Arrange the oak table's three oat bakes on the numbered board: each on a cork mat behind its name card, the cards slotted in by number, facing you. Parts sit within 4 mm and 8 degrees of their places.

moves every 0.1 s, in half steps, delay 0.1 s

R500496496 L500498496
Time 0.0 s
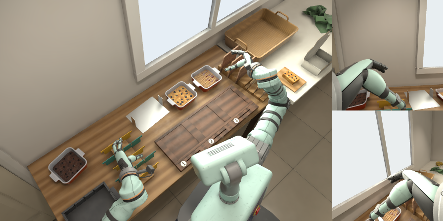C558 R563704441424553537536487592080t513490603i518589604m503590605e626747415 L461721345521561576581532452081t513510603i518411604m503411605e434738246

Rt500506501i500494501m500494500 L491496491498500500500
Rt500511501i500489501m500488500 L478496479496500502500
Rt500511501i500488501m500488500 L460496465494500501500
Rt500512500i500489500m500488500 L443496455490500503500
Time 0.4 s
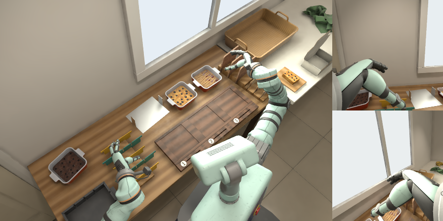C558 R563704441424553537536487592071t513497605i518581606m503582605e626747415 L457721342521563574581531451081t513510603i518411604m503411605e435738243

Rt500511500i500489500m500488500 L432496448488500503500e521506438
Rt500512500i500489500m500488500 L426494443488500503500e523508442
Rt500513500i500489500m500488500 L424494441485500504500e522504448
R502498498t500511500i500489500m500488500 L424496441485500504500e521500458
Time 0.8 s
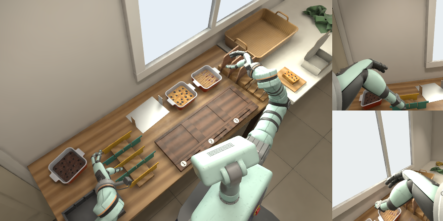C558 R563704441424553537536487592044t513510605i518567606m503568605e626747415 L442721330520570568581528448081t513510603i518411604m503411605e439739229

Rt500509500i500494500m500495500 L424496441485500504500e518502466
Rt500503500i500495500m500495500 L424496443485500504500e513502477
Ri500498500m500499500 L424496443485500504500e508500487
Rt501506499i500493499m500496499 L424496441485500504500e505498491
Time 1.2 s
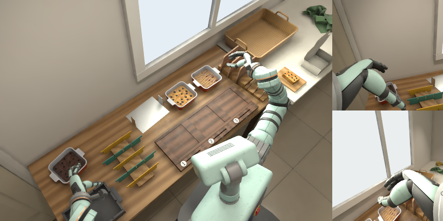C558 R563704441424553537536487592027t513519605i518559606m503559605e626747415 L424721317519578560579524444081t513510603i518411604m503411605e443740221

Rt500502500i500499500m500499500 L424496441485500504500e502494496
L426496443485500504500e500490500
L432494448487500505500e498488504
L439496453487500505500e495492509
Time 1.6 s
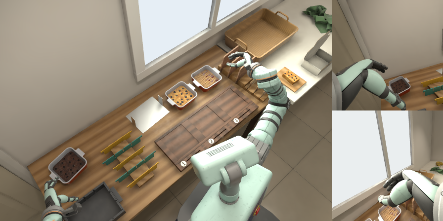C558 R563704441424553537536487592023t513522605i518557606m503557605e626747415 L407721304517584551578520441081t513510603i518411604m503411605e444739220

L452496464490498503500
L469496474492498503500
L484498486
hold
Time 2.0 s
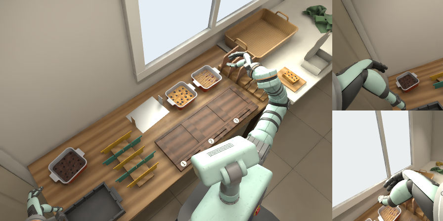C558 R563704441424553537536487592023t513521605i518557606m503557605e626747415 L398720297516587546578517440081t513510603i518411604m503411605e444736221

hold
hold
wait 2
L502496496
R504494496 L504494496
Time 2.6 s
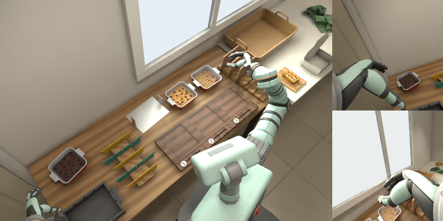C558 R563704441424553537536487592023t513521605i518557606m503557605e626747415 L397720297515588545578517440081t513510603i518411604m503411605e443736222

hold
hold
hold
hold
R494502499498496498500
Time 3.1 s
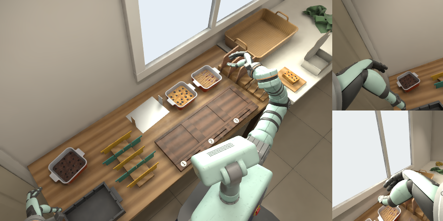C558 R563704441424553537536487592023t513521605i518557606m503557605e626746415 L397720297515588545578517440081t513510603i518411604m503411605e444736221

R479514504495486489500
R459528509490472479500
R436542511485458472500
R422554509484446468500
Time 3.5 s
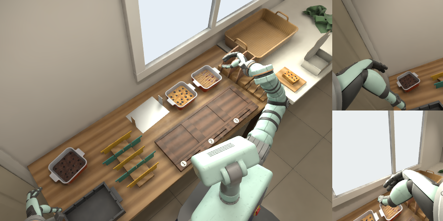C558 R556709442426564522520489597023t513521605i518557606m503557605e625746416 L397720297515588545578518440081t513510603i518411604m503411605e444736221

R413562506486436468500
R407566505487428472500e463494520
R407566507489426477500e468490518
R414566512493428487500e464492518
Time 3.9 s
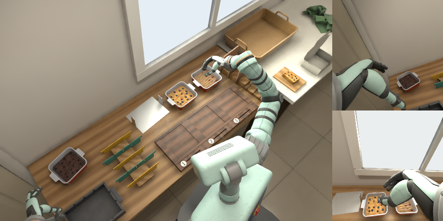C558 R536725442444580480469502595023t513521605i518557606m503557605e618745420 L397720297515588545578517440081t513510603i518411604m503411605e443736221

R421564517498434496500e466496516
R430562526502444502500e468494514
R442558533507456509500e470494513
R453550539511466511500e473498511
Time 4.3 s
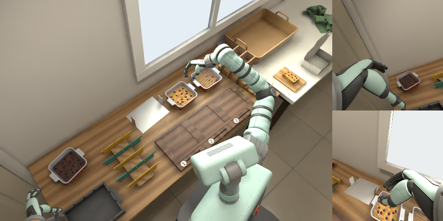C558 R520739447462582457429504570023t513521605i518557606m503557605e611743423 L397720297515588545578517440081t513510603i518411604m503411605e444736221

R467544540513476512500e477494509
R477538538513486510500e487494505
R487526529511492507500e487498505
R494514517508496503500e494500501
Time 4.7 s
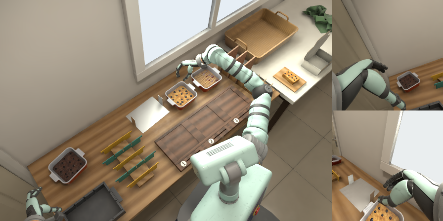C558 R512749455464583458418494557023t513521605i518557606m503557605e607741425 L397720297515588545578517440081t513510603i518411604m503411605e444736221

hold
hold
hold
hold
R500496496e485526504
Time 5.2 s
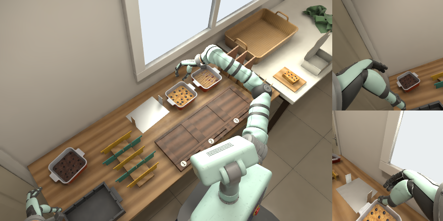C558 R512751457463584459418492556023t513521605i518557606m503557605e606741425 L397720297515588545578517440081t513510603i518411604m503411605e444736221

Re477546505
R502498500
Re488516503
hold
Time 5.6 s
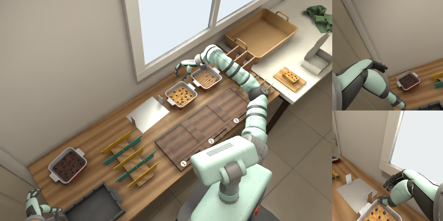C558 R512750457463584459418492556023t513521605i518557606m503557605e604746426 L397720297515588545578517440081t513510603i518411604m503411605e444736221

hold
hold
B496496498
B489489495
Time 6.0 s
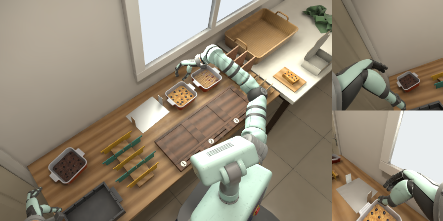C558 R512750457463584459418492556023t513521605i518557606m503557605e603747426 L397720297515588545578518440081t513510603i518411604m503411605e444736221

B482481492
B475475489
B469469486
B463464483
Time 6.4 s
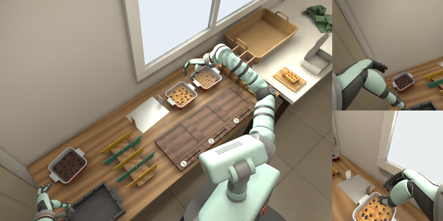C558 R525750459463584460419492558023t513521605i518557606m503557605e617747426 L407720302516588545577517438081t513510603i518411604m503411605e453736225

B459460481
B456457480
B455455479
B454454479
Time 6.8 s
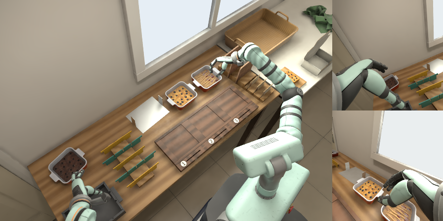C558 R560750464460584462423492563023t513521605i518557606m503557605e649747425 L433720314519588544573517434081t513510603i518411604m503411605e474736234

B454454479
B455456479
B457458480
R498496496 B461462482
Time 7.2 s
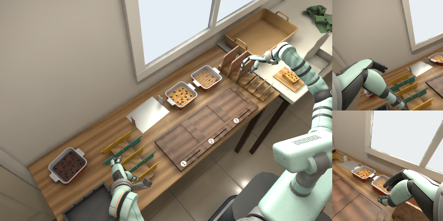C558 R601751467458584465427492568023t513521605i518557606m503557605e686747423 L464720326521588543569518429081t513510603i518411604m503411605e499736244

B466467485
B472472487
B478478490
B485485493
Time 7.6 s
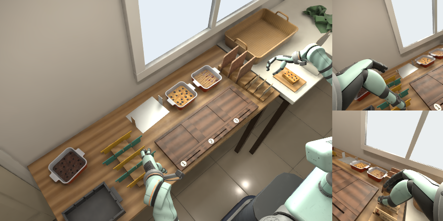C558 R631750467456584467430491571023t513521605i518557606m503557605e714747419 L488720333523588542565518426081t513510603i518411604m503411605e518736250

B492492496
hold
hold
hold
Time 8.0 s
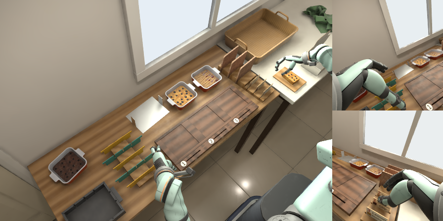C558 R640751467456584468431492572023t513521605i518557606m503557605e722747418 L494720335524588541564518425081t513510603i518411604m503411605e523736251

hold
hold
hold
hold
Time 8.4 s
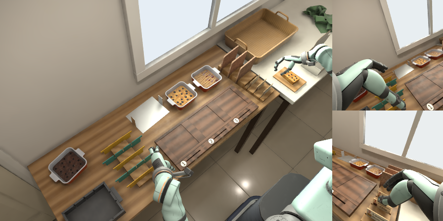C558 R639750467456584468431492572023t513521605i518557606m503557605e722747418 L494720335524588541564518425081t513510603i518411604m503411605e523736251

hold
R500498498 L500500498
R500508498e500504502 L500508498e503498492
R500526500e502514504 L500524500e504500484
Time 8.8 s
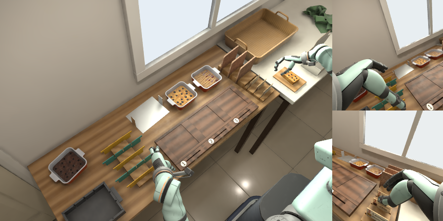C558 R639751467456584468431492572023t513521605i518557606m503557605e722747418 L494720335524588541564517425081t513510603i518411604m503411605e523736251

R500542500498500500500e504526504 L500542502498500500500e504510482
R500552502e505532505 L498552502e506518483
R500546502e505534505 L498548500500500498500e504524486
R502540498e504536504 L500540498e503528492
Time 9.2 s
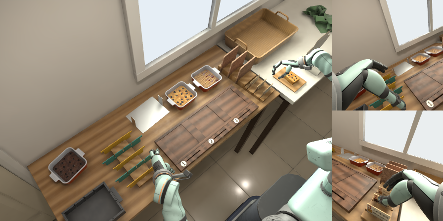C558 R639760468456583467431493572023t513521605i518557606m503557605e724752418 L493730335524588540564517425081t513510603i518411604m503411605e525738246

R502534496500500500500e504532504 L502534496e500528496
R502534496e502532504 L505534495e498534500
R502528496e502530504 L505530495e496538504
R502528496e502532504 L502530496e493544507
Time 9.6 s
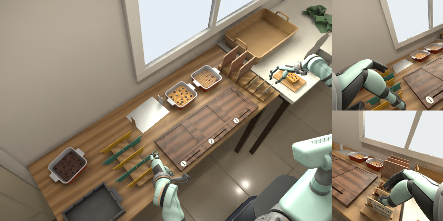C558 R639770468456584467431493572023t513521605i518557606m503557605e725759418 L493739336525588541564516425081t513510603i518411604m503411605e525745245

R502528496e502536504 L505530495e491554511
R503516494502500500500e499536506 L507518493502500502500e490550513
R505500493e502518502 L507500493
R505492495 L507492493
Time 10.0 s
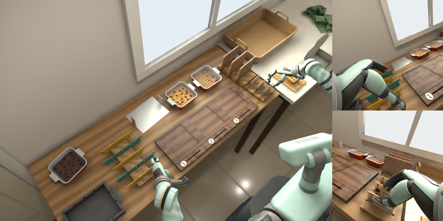C558 R639776468456584467432493573023t513521605i518557606m503557605e726767419 L493745335525588541564517425081t513510603i518411604m503411605e523756246

R507492495500500502500
hold
hold
R494514503
